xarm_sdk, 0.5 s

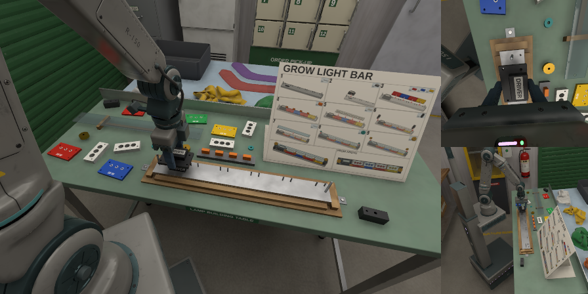R 272 -244 80, 0 -1 -100, 77 -64 0, 55. Base. Camera -132 -162 509, 62 -35 -71, -48 -88 1
arm.set_servo_cartesian([272.1, -244.1, 79.5, 179.9, 0.3, 50.0])
arm.set_gripper_position(426)
base.move(0.0, 0.0, 0.0)

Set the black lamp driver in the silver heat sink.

arm.set_servo_cartesian([271.6, -244.3, 64.3, 179.9, 0.4, 50.0])
arm.set_gripper_position(348)
